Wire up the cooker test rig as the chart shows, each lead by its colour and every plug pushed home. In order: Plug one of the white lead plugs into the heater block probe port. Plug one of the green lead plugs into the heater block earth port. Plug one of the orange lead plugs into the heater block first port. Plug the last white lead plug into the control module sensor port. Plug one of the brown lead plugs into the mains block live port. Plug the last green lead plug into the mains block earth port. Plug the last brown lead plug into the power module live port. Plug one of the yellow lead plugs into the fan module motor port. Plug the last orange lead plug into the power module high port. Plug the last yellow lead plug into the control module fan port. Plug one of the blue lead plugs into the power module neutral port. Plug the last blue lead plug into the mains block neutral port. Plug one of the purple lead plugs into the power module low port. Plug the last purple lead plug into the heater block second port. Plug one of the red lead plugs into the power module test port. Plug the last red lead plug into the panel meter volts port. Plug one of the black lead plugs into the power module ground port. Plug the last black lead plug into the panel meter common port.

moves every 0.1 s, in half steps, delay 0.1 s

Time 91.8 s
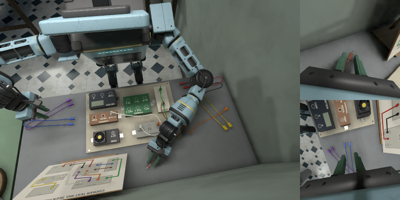C566 R378679312517598502516499401025e314643363 L500725259461561432413500550025e565679359

L492506494500504500500
L495506495
L495508495500502500500
L495510497500502500500e494494493
L495510497500502500500e496490493
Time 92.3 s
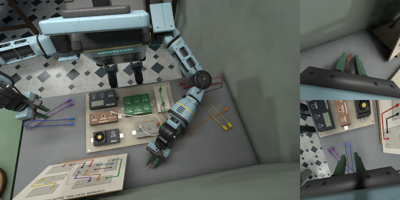C566 R378679312517598502516499401025e314643363 L498727257459561433415500552025e563678357

L497510497e496490493
L498510499e497492495
L502508500e499492496
L502512501e499494496
L500510500e500492498
